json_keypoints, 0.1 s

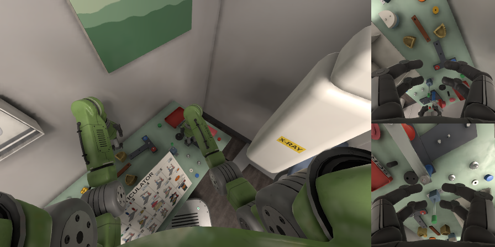R 501 -65 929, 1 11 -99, -96 -28 -4, 34, tips 18 -26 131, 18 23 131, -18 20 130, -18 -20 130. L 451 292 1064, 0 0 -100, 99 16 0, 37, tips 18 26 130, 18 -26 131, -18 -26 130, -18 26 130. Base. Head -7 56. Camera 105 -8 1680, 56 -7 -83, -12 -99 0
{"right": {"points": [499.3, -77.4, 1048.5, 526.4, -57.1, 930.3, 474.9, -72.0, 928.2], "thumb": [18.2, -26.2, 131.3], "index": [18.4, 23.5, 131.0], "middle": [-18.4, 19.9, 129.6], "ring": [-18.4, -19.9, 129.7]}, "left": {"points": [450.5, 291.8, 1184.1, 479.0, 296.0, 1064.2, 423.1, 287.2, 1064.0], "thumb": [18.2, 26.4, 130.2], "index": [18.4, -26.2, 130.5], "middle": [-18.4, -25.8, 130.3], "ring": [-18.4, 25.7, 130.4]}, "base": [0.0, 0.0, 0.000], "head": [-0.120, 0.972]}

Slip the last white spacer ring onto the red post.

{"right": {"points": [470.6, -76.7, 1055.1, 503.8, -67.4, 937.0, 449.2, -65.2, 934.5], "thumb": [18.2, -25.0, 131.0], "index": [18.4, 26.1, 130.8], "middle": [-18.4, 24.9, 130.6], "ring": [-18.4, -24.5, 130.9]}, "left": {"points": [449.9, 291.8, 1184.2, 478.4, 296.0, 1064.4, 422.7, 287.2, 1064.1], "thumb": [18.2, 25.6, 129.4], "index": [18.4, -25.7, 129.9], "middle": [-18.4, -25.3, 130.0], "ring": [-18.4, 25.9, 130.4]}, "base": [0.1, -0.1, 0.000]}
